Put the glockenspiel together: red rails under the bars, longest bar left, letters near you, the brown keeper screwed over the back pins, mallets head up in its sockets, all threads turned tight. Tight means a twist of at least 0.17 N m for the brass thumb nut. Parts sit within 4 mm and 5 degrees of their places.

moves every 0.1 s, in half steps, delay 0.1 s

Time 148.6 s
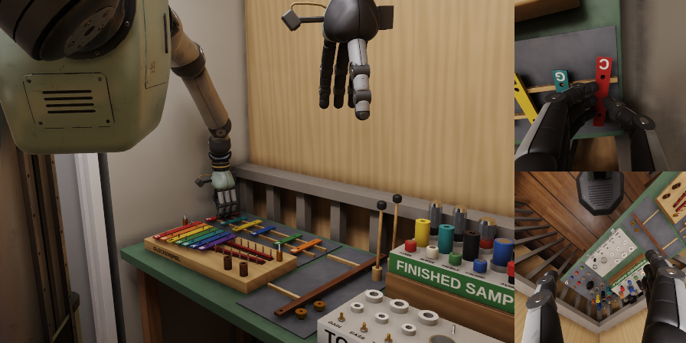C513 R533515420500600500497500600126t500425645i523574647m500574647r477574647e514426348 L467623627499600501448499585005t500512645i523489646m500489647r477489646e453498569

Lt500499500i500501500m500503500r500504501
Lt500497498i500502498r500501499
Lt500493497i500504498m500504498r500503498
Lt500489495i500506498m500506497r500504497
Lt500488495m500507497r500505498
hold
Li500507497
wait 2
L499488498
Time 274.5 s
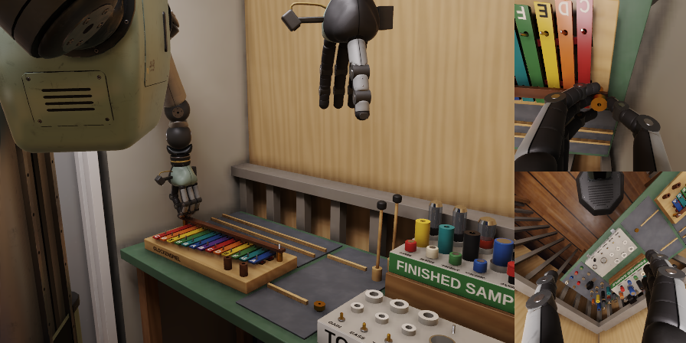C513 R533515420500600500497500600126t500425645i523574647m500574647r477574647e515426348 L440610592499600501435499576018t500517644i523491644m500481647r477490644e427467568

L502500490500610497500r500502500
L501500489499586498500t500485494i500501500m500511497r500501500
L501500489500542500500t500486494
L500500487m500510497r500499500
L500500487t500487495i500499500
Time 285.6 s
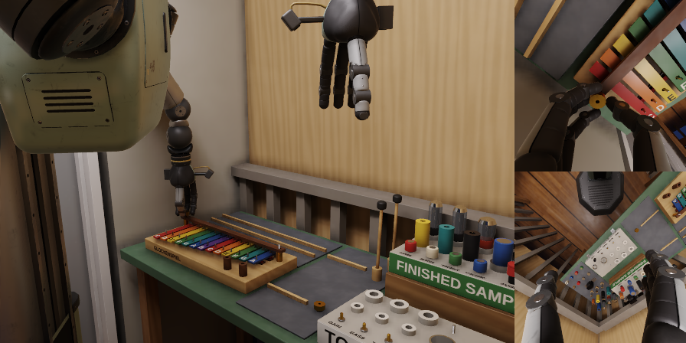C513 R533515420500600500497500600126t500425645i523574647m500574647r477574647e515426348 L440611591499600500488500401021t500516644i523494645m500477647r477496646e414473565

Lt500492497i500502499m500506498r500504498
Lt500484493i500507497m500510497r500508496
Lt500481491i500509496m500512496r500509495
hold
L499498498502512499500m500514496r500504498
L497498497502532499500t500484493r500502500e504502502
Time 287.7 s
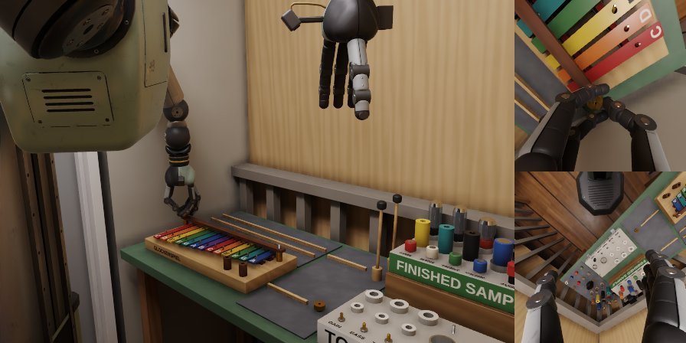C513 R533515420500600500497500600126t500425645i523574647m500574647r477574647e515426348 L439610593499600501400499493018t500511643i523504642m500475647r477508642e422468567

L501500489498550501500
L501500489498552501500
L500500487497550500500
L500500487499540498500
hold
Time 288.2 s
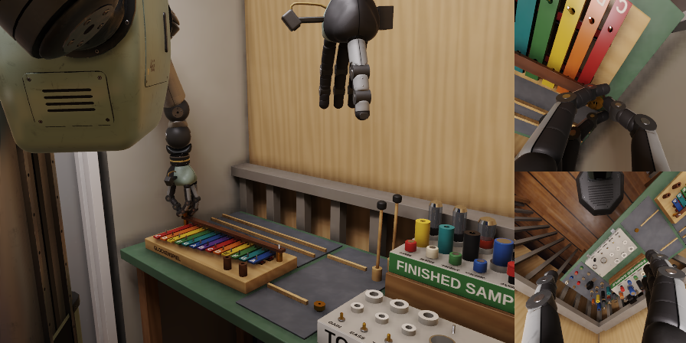C513 R533515420500600500497500600126t500425645i523574647m500574647r477574647e515426348 L439610594499600501407499537018t500512644i523504642m500476647r477508642e425468567

L500500484498506501500
hold
hold
L497500484497514500500
L498500486497530500500
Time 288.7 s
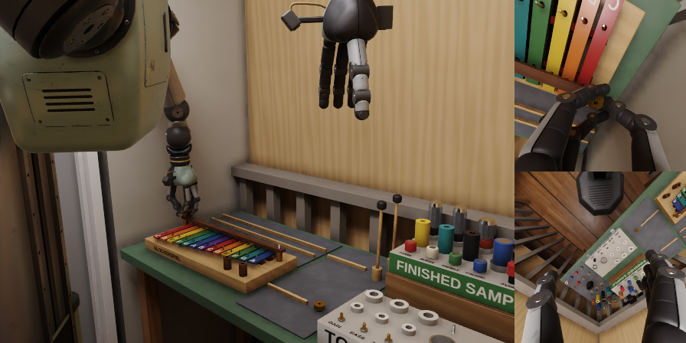C513 R533515420500600500497500600126t500425645i523574647m500574647r477574647e515426348 L439610594499600502410498543018t500512644i523504642m500476647r477508642e425467567

L498500486498536501500
L497500484498534501500
L497500484497520500500
Lt500484493
hold
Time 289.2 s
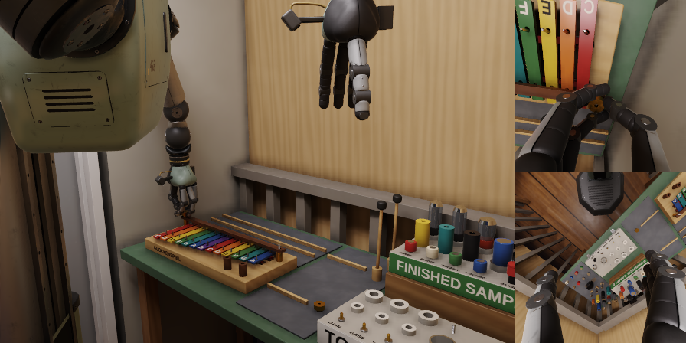C513 R533515420500600500497500600126t500425645i523574647m500574647r477574647e515426348 L439610593499600501423499564017t500513644i523504642m500478646r477508642e427467568

Li500501500
L502500493498502501500
L502500493500514500500r500501500
L502500493500528500500t500484493
L502500493500534500500m500517495
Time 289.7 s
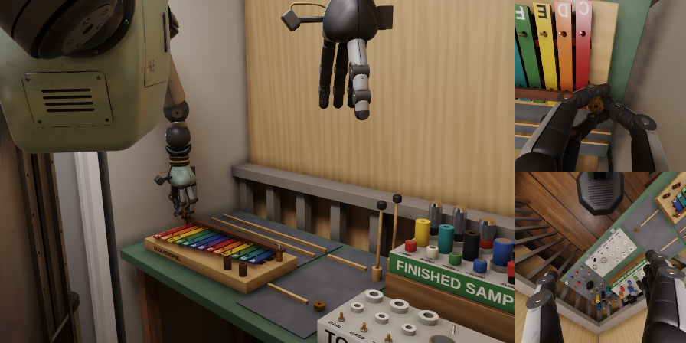C513 R533515420500600500497500600126t500425645i523574647m500574647r477574647e515426348 L439610593499600501428498569016t500512644i523505642m500478646r477509642e427467568

L504500492499532498500
L504500492499520498500
Lm500517494r500497501
Lt500484492
hold
L506500492t500488495m500513496r500497502
Lt500496499m500505499r500499501
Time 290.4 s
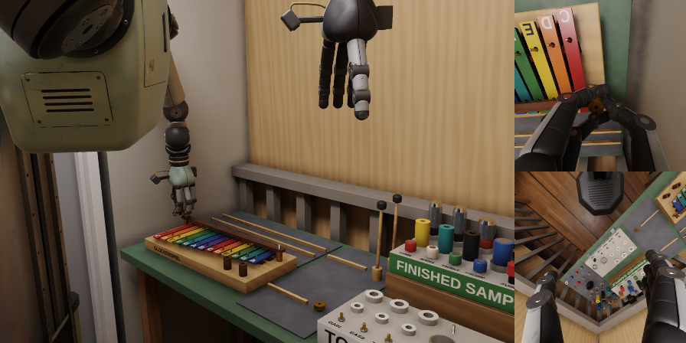C513 R533515420500600500497500600126t500425645i523574647m500574647r477574647e515426348 L439610593498600501442498581016t500512644i523505642m500478647r477511640e428467568

L509500492499502498500t500501500m500499500
L510500494i500499500r500499500
L510500494t500500499i500498500m500498500r500498500
L512500495t500499499r500497501
Lt500500499i500496500m500496500r500495501
L512502498t500504499i500489502m500494500r500489503
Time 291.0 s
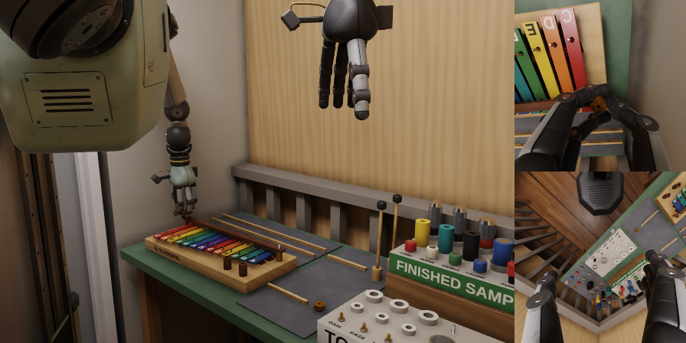C513 R533515420500600500497500600126t500425645i523574647m500574647r477574647e515426348 L439610593498600501443499582023t500517645i523504642m500477647r477511639e428467568

L510500497499494498500t500508499i500481503m500491500r500475505
L505498496500472500500t500510499m500490500r500474505
L500498497500446500500t500510499i500482503m500491500r500481504e489508499
L497498497500434500500t500505500m500493500r500486502
L497498500500438500500t500500501i500492501m500497500
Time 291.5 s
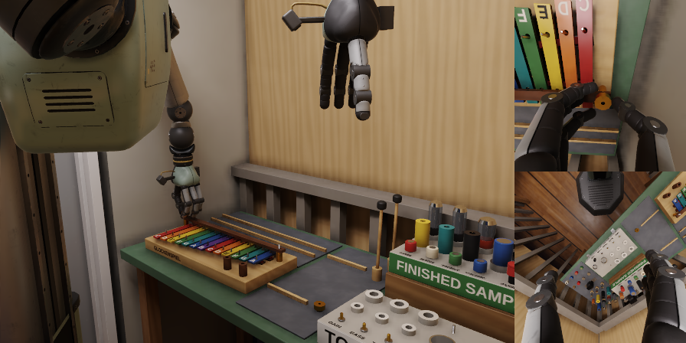C513 R534515420500600500497500600126t500425645i523574647m500574647r477574647e515426348 L442611592499600500427499569043t500527644i523485645m500466647r477485645e428468568

L496498498500462500500t500496500m500501500
L499498498t500496500i500498500m500503500r500497500
L499498498500498500500m500504500
Lm500504500
hold
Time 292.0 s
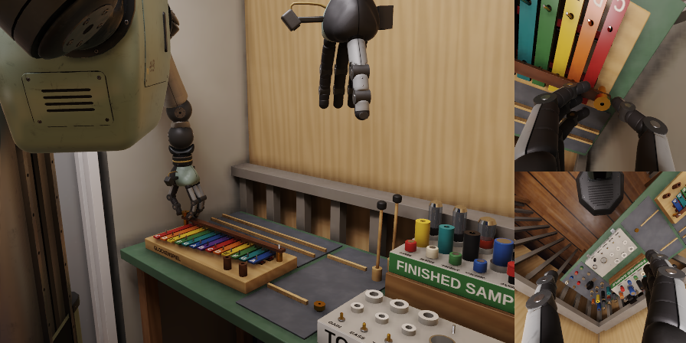C513 R533515420500600500497500600126t500425645i523574647m500574647r477574647e515426348 L441611593499600500410499544043t500526645i523477646m500466647r477477646e426468568

L496498501m500503500
L493496504503500500500m500503500
Lm500504500
L497498500
Lm500503500
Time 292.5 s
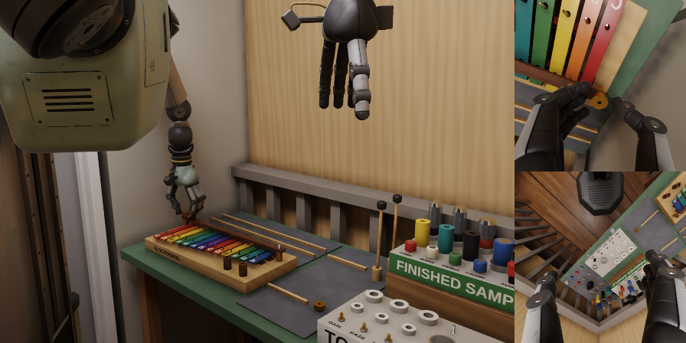C513 R533515420500600500497500600126t500425645i523574647m500574647r477574647e515426348 L441610593499600501410499544037t500526645i523476646m500471647r477476646e426468568

Lm500503500
Lt500499500i500501500m500501500r500501500
Lt500496500i500504500m500504500r500504500
Lm500505500
Lt500496500i500504500r500504500
Lt500496500i500504500m500505500r500504500
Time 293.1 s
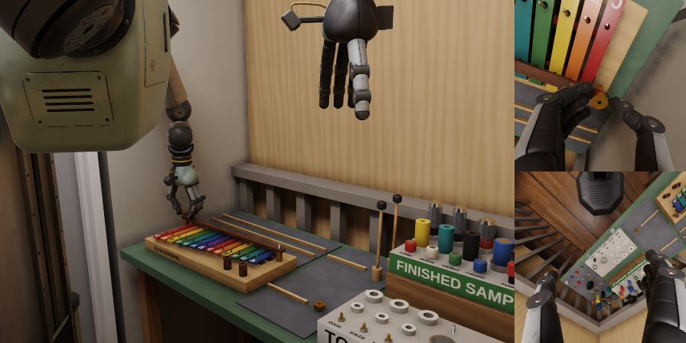C513 R533515420500600500497500600126t500425645i523574647m500574647r477574647e515426348 L441610593499600501410499544029t500523645i523480646m500477647r477479646e426468568

Lt500496500i500504500m500505500r500504500
Lt500496500i500504500m500505500r500504500
Lt500496500i500504500m500505500r500504500
Lt500501500i500504500m500500499r500504500
Li500504500m500500499r500504500
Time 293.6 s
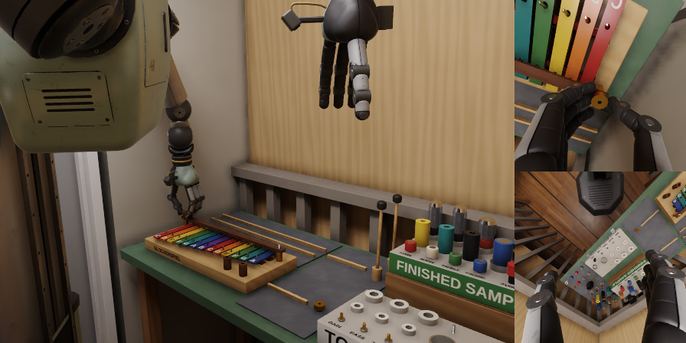C513 R533515420500600500497500600126t500425645i523574647m500574647r477574647e515426348 L441610593499600501410499544021t500519645i523485646m500481647r477485646e426468568

Li500504500r500504500
Li500504500r500504500
Li500504500m500499500r500504500
Li500505500r500504500
Li500505500r500504500
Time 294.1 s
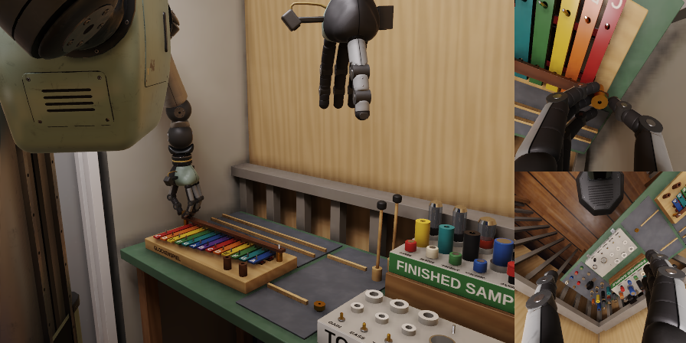C513 R533515420500600500497500600126t500425645i523574647m500574647r477574647e515426348 L441610593499600501410499544023t500521645i523491646m500479646r477491646e426468568

Li500505500r500504500
Lt500496499i500501499m500502499r500501499
Lt500488496i500504498m500507499r500504498
Lt500498500i500501500m500502500r500502500
Lt500498499m500501500r500500501
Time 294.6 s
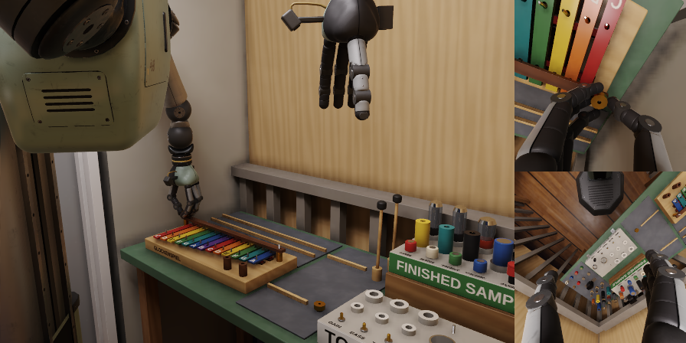C513 R533515420500600500497500600126t500425645i523574647m500574647r477574647e515426348 L441610594499600501410498544020t500518644i523496645m500480646r477495645e426468568

Lt500491497i500503499m500505498r500503499
Lt500483493i500508496m500509497r500507496
L499498498500504500500t500481492i500508496m500510497r500508496
L499498498500520500500t500482492i500507497m500512496r500507497
L497498500500536500500m500514496
L499498498500544500500m500516495
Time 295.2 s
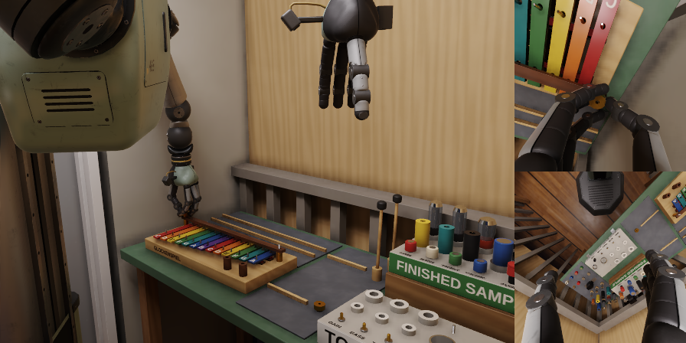C513 R533515420500600500497500600126t500425645i523574647m500574647r477574647e515426348 L440611594499600501413498549018t500515643i523504642m500478647r477503642e426468568

L499498496500544500500t500485494m500517495
L498498494500528500500i500501500m500518494
Lt500487494
hold
hold
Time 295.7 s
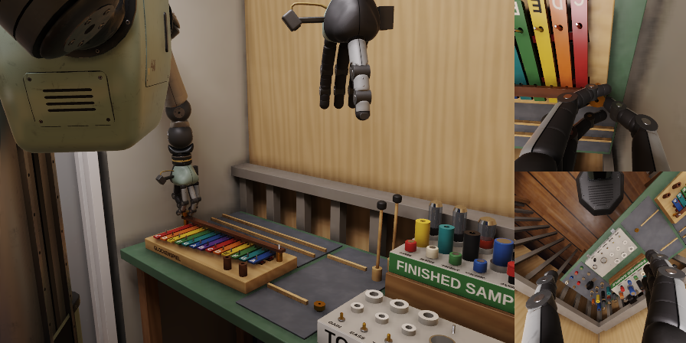C513 R533515420500600500497500600126t500425645i523574647m500574647r477574647e515426348 L441610595499600501430499571017t500512643i523506642m500478647r477505642e428467568

L495498494500516500500
L495498494500530500500
L494498492500536503500t500486494i500501500m500519494
L494498492500534503500
L492500494500522500500
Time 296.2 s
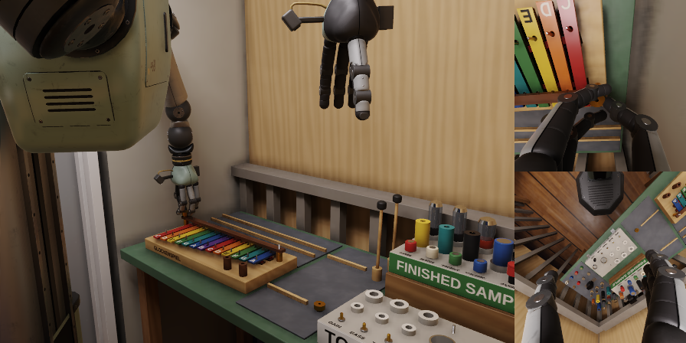C513 R533515420500600500497500600126t500425645i523574647m500574647r477574647e515426348 L441610595500600502443498582016t500512643i523506642m500478647r477505642e429467568

hold
L491498492
hold
L492500494500504503500
L492500494500516503500
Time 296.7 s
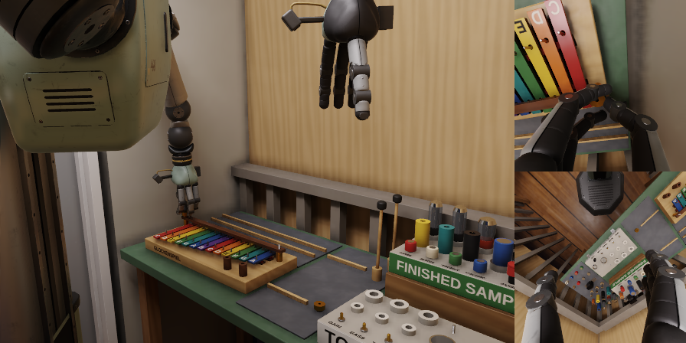C513 R533515420500600500497500600126t500425645i523574647m500574647r477574647e515426348 L441610595500600502451499587016t500512643i523507642m500478647r477505642e429467568

L492498494500528503500
L492500494498536501500t500487494i500501499m500520493r500501500
L490500495498534501500
L490498495501522502500
hold
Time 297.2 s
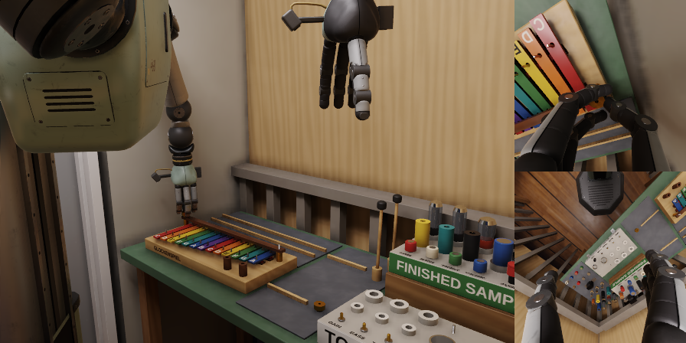C513 R533515420500600500497500600126t500425645i523574647m500574647r477574647e515426348 L441610595499600501475499597017t500513643i523508641m500478647r477506642e430467569

hold
L493500495500512500500
L493500495500524500500e500502500
L493500495498528501500e500502500
L495500497500528503500e504506502
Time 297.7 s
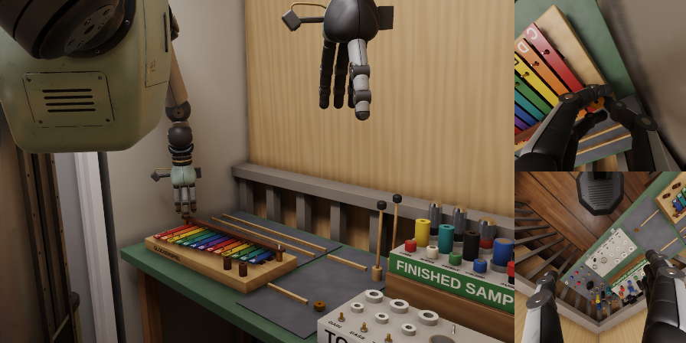C513 R533515420500600500497500600126t500425645i523574647m500574647r477574647e515426348 L441610595500600501486499599017t500513644i523508641m500478647r477506641e430467568

L495500497501518502500
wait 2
Lt500490496i500499500m500516495
Lt500497499i500500501m500505499
Lt500501500i500499500m500499500
Lr500499500
Li500499500r500498500
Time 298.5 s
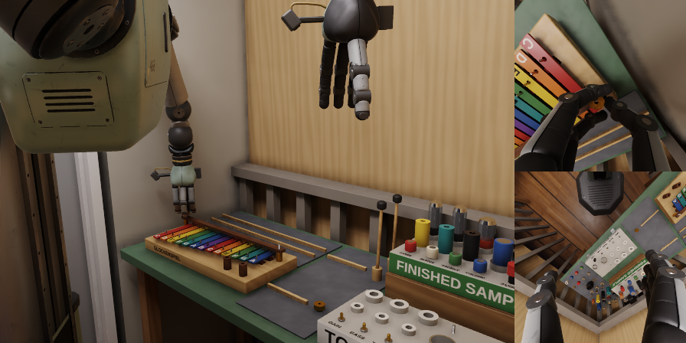C513 R533515420500600500497500600126t500425645i523574647m500574647r477574647e515426348 L441610594499600501496499600020t500514644i523507642m500477647r477506641e430467569

Lt500501500i500498500m500499500
Lt500503500i500496501m500498500r500496501
Lt500508500i500488502m500494499r500488502
Lt500512500i500485503m500492499r500484503
Li500481503r500481503
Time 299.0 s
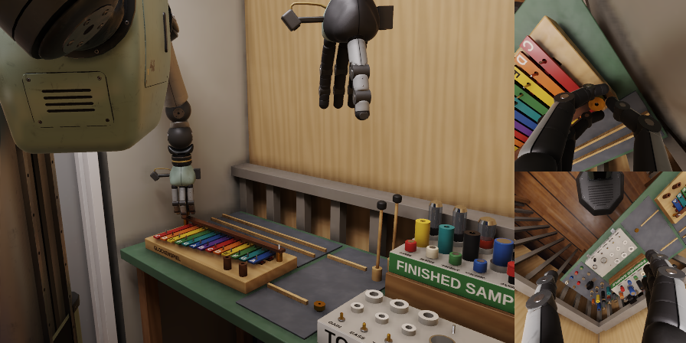C513 R533515420500600500497500600126t500425645i523574647m500574647r477574647e515426348 L441611594499600501496499600029t500519644i523500642m500472647r477498643e431467569

Lt500506501i500482503m500497500r500482503
Li500484502m500501500r500486502
Lt500500501
Lt500499500i500494501m500503500
Lm500503500
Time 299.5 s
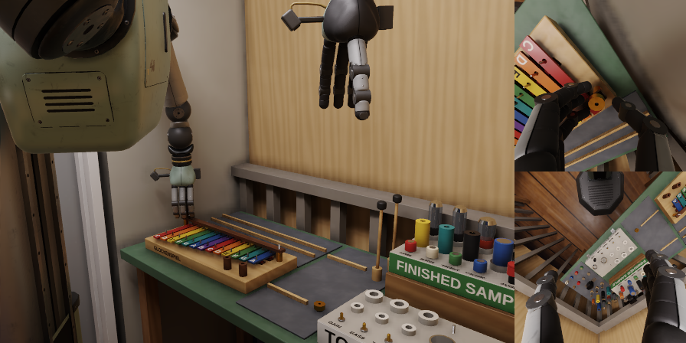C513 R533515420500600500497500600126t500425645i523574647m500574647r477574647e515426348 L441611594499600501496499600041t500527645i523478646m500469647r477477646e431467569

Lm500503500r500498501
Lm500503500
Lm500501500r500500501
L500498494m500504500
Lt500497500i500501500m500501500r500501500
L500498494t500494498i500503499m500502499r500502499
L500498494499496498500t500499500i500500501m500502500r500499500
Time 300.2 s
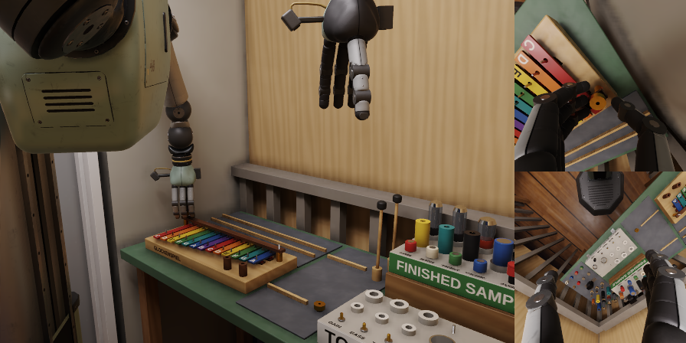C513 R533515420500600500497500600126t500425645i523574647m500574647r477574647e515426348 L441610594499600501496499600034t500525645i523476646m500474646r477477647e431467569

L502498496499468498500t500501500i500499500
L499496498500440500500
L499496498498428501500
L499498498498430501500
L497498497500458500500
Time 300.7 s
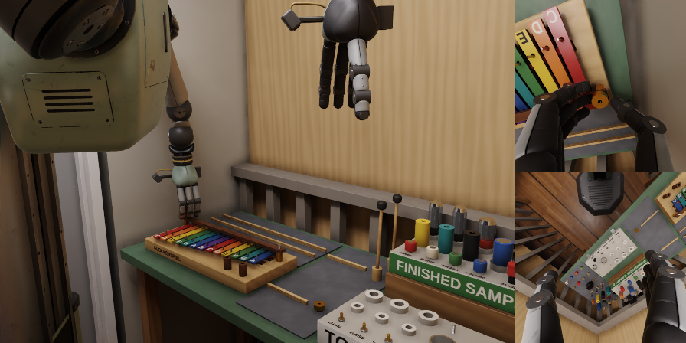C513 R533515420500600500497500600126t500425645i523574647m500574647r477574647e515426348 L441610593499600500454499589031t500525644i523476646m500476646r477476647e429467568

L497498497500484500500
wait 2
L499498498t500499500i500501500m500501500r500502500
Lt500496500i500504500m500505500r500505500
hold
Li500504500m500505500r500505500
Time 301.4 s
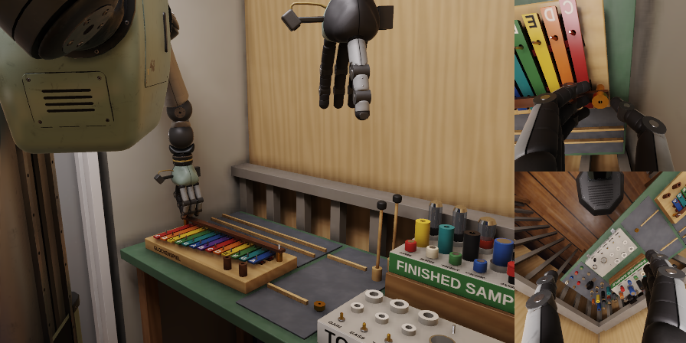C513 R533515420500600500497500600126t500425645i523574647m500574647r477574647e515426348 L441610593499600500442499582029t500524644i523477646m500477646r477478647e429467568

Lt500496500i500504500m500505500r500505500
Li500504500m500505500r500505500
Lt500496500i500504500m500499500r500505500
Lt500501500i500504500m500499500r500505500
Li500504500r500505500
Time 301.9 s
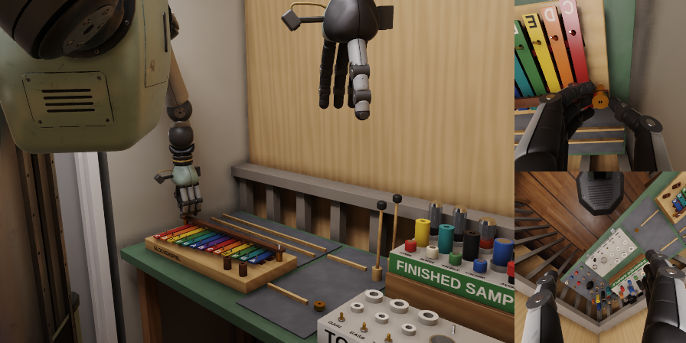C513 R533515420500600500497500600126t500425645i523574647m500574647r477574647e515426348 L441610593499600500442499582021t500520645i523483646m500481647r477485647e429467568

Lt500502500i500504500r500505500
Li500504500r500505500
Li500504500r500505500
Li500504500r500505500
Li500505500
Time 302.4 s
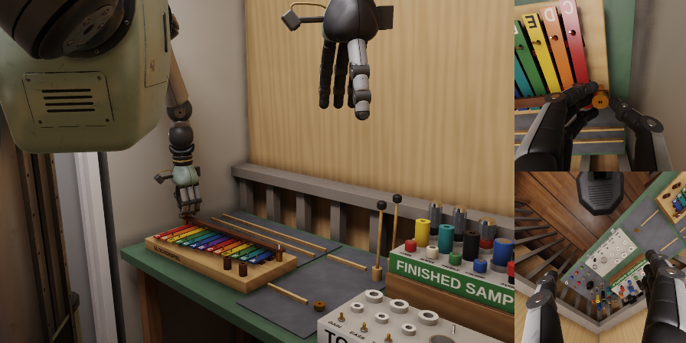C513 R533515420500600500497500600126t500425645i523574647m500574647r477574647e515426348 L441610593499600500442499582024t500522645i523489646m500480647r477492647e429467568

Li500505500
Li500505500
Lt500496499i500501499m500503499r500503499
Lt500488496i500504498m500508498r500506497
Lt500480492i500507496m500512496r500510495
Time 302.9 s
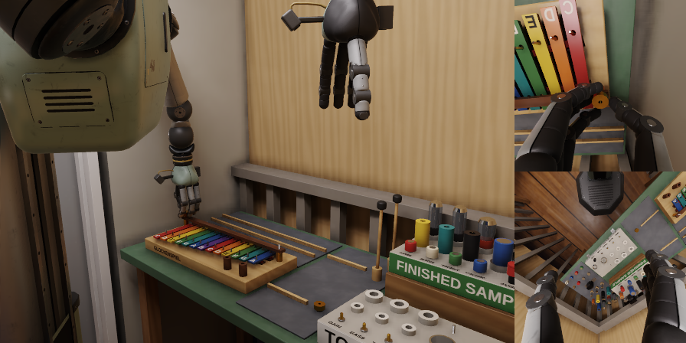C513 R533515420500600500497500600126t500425645i523574647m500574647r477574647e515426348 L441610593499600500442499582023t500521645i523495646m500480647r477496647e429467568

Lt500483493r500508496
L497498497502504499500m500512496
L497496497502524499500t500484493i500503499m500514495r500503499
L497496500500544500500t500484493i500503499m500516495r500503499
L497498500500554500500
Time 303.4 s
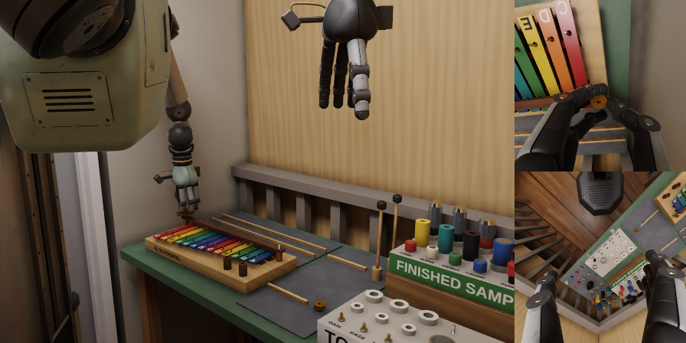C513 R533515420500600500497500600126t500425645i523574647m500574647r477574647e515426348 L441610594499600501449499586018t500516643i523501643m500480647r477506642e429467568

L497498500500552500500t500485494
L499498498500532500500i500501500m500518494r500501500
hold
hold
Lt500490496i500501500m500515496r500501500
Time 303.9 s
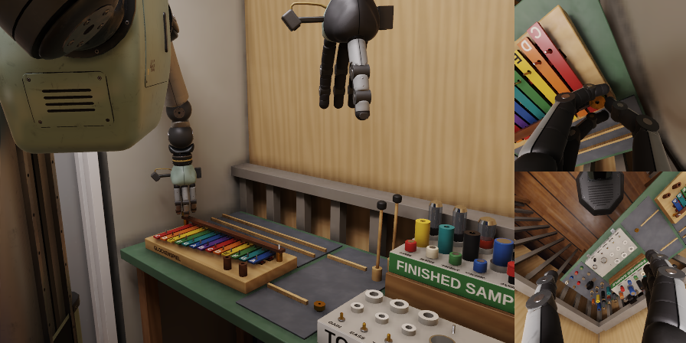C513 R533515420500600500497500600126t500425645i523574647m500574647r477574647e515426348 L441610594499600500481500598017t500514643i523504642m500479647r477508642e431467569

Lt500496499i500501500m500505499r500501500
Lt500501500i500499500m500499500r500499500
hold
Li500498500m500499500r500498500
Lt500501499i500497500r500497500
Lt500503499i500496500m500497499r500496500
Lt500508500i500488502m500493499r500488502
Lt500513501i500484503m500490499r500485503
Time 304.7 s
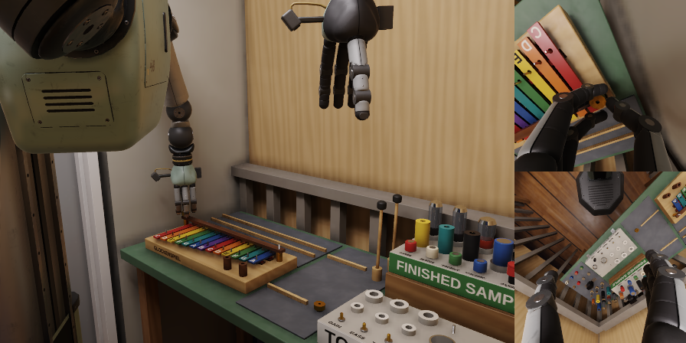C513 R533515420500600500497500600126t500425645i523574647m500574647r477574647e515426348 L441610594499600500481500598024t500518643i523500642m500476647r477505641e431467569

Lt500510502i500482504m500494500r500481504
Li500483503m500498500r500479503
Lt500502501m500502500r500484502
Lt500499500m500503500r500489501
Lt500498500i500497500m500504500
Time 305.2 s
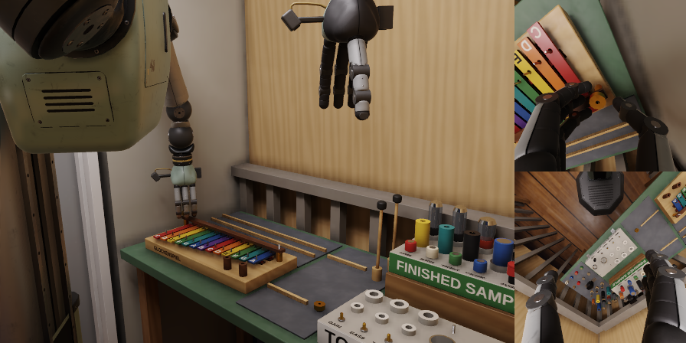C513 R533515420500600500497500600126t500425645i523574647m500574647r477574647e515426348 L441610594499600500481500598040t500528645i523478646m500470647r477479646e431467569

hold
Li500499500m500503500
Lm500503500
L499496498i500499500m500502500
L499486498e489492496
L502474493502498499500
L516472473500490500500
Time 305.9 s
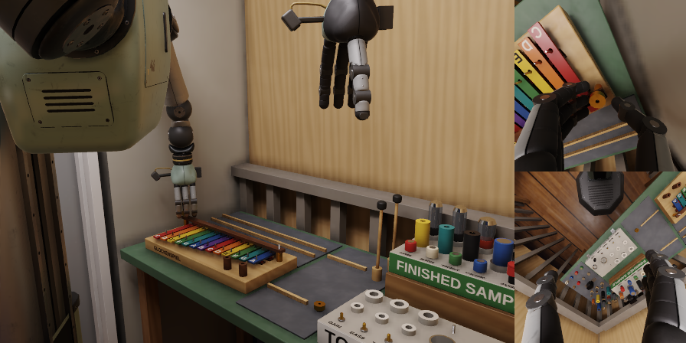C513 R533515420500600500497500600126t500425645i523574647m500574647r477574647e515426348 L441609594499600500481500598033t500526645i523476646m500475647r477476646e430466568

L536476449500480500500t500501500
L550486429500472500500
L559494418500468500500
L561498414500468500500
L561498414500466500500
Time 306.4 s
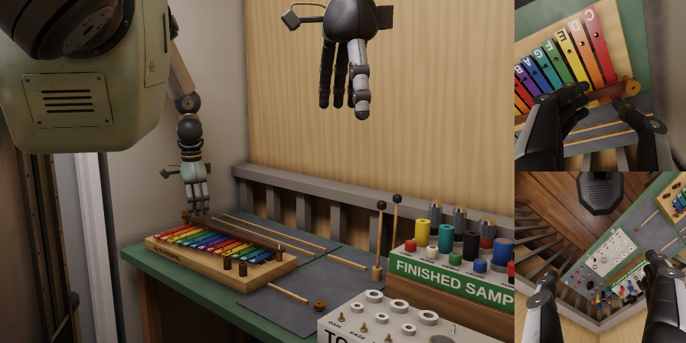C513 R533515420500600500497500600126t500425645i523574647m500574647r477574647e515426348 L452605580499600501462499592034t500527645i523475646m500475647r477476646e427462567

L560498416500466500500
L561498414497466500500
L561498414497466500500
L561498414500466500500
L561498414500466500500
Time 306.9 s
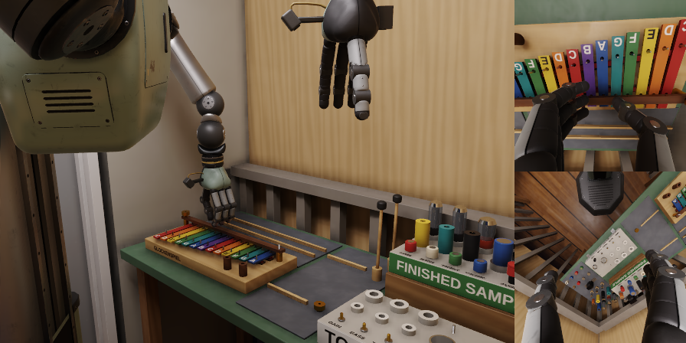C513 R533515420500600500497500600126t500425645i523574647m500574647r477574647e515426348 L469605557499600500435499576034t500527645i523475646m500475647r477476646e432469569

L563498413500466500500
L558500417500468500500
L561500414500466500500
L560498416500466500500
L561498414500466500500
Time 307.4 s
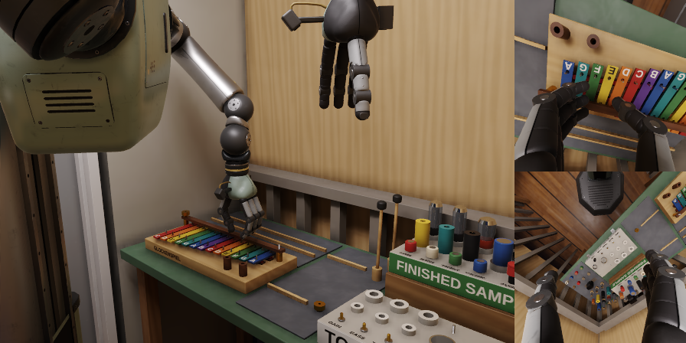C513 R533515420500600500497500600126t500425645i523574647m500574647r477574647e515426348 L487606535500600501414499551034t500527645i523475646m500475647r477476646e446484571

L558500414498466501500e585564483
L560500416500466500500e590560476
L560498416500466500500e594554468
L558498417500466500500e591554459
L561498414500466500500e594552450
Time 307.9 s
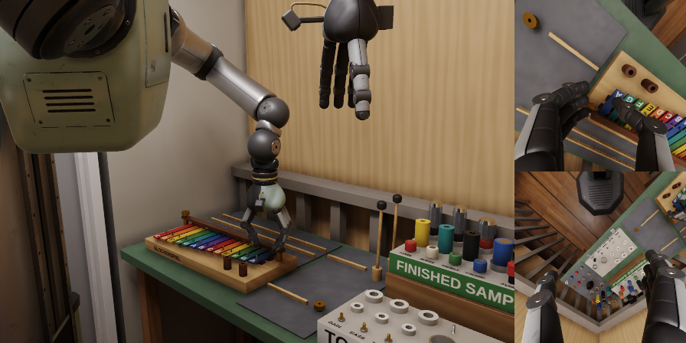C513 R533515420500600500497500600126t500425645i523574647m500574647r477574647e515426348 L504606512500600501402499522034t500527645i523475646m500475647r477476646e468501566

L560500413500466500500
L558500414500466500500e593532437
L558500414500466500500e601510433
L558504420500468500500e593502430
L555516425500470500500e574514430
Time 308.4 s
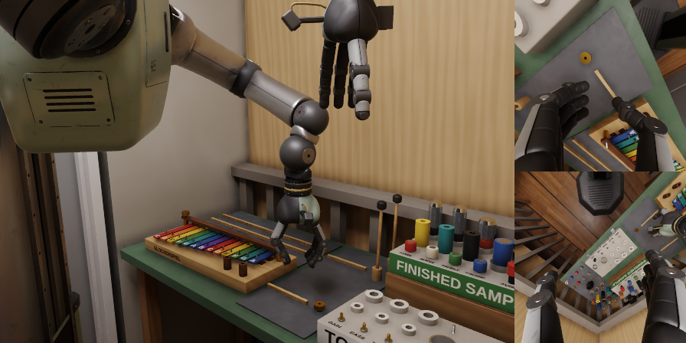C513 R533515420500600500497500600126t500425645i523574647m500574647r477574647e515426348 L521607489500600501400500490034t500527645i523475646m500475647r477476646e494510550

L534540450500480500500
L515558474500490500500
L504550492
L497530500499498498500
L497514500
